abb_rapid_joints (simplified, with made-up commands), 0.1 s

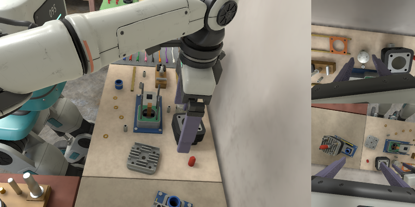R joints 129 42 -117 82 -63 95 -145, 500 -280 256, 0 0 -100, 0 100 0, 128. L joints 102 -3 -119 54 -62 75 -114, 553 -8 65, 0 0 -100, 27 -96 0, 67. Torso joints 279. Base. Camera 417 -621 644, 4 71 -70, 100 2 8
T_ROB_R: MoveAbsJ [128.8,42.0,-117.1,82.4,-62.6,94.6,-145.3], v10, fine, tool0;
T_ROB_R: g_MoveTo 128.0;
T_ROB_L: MoveAbsJ [102.2,-3.3,-118.5,54.1,-62.2,74.8,-114.1], v10, fine, tool0;
T_ROB_L: g_MoveTo 67.2;
Set_torso [278.7];
Set_base [0.0,0.0,0.0];

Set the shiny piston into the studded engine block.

T_ROB_L: MoveAbsJ [100.1,-3.6,-119.2,53.6,-63.3,73.0,-114.0], v150, fine, tool0;
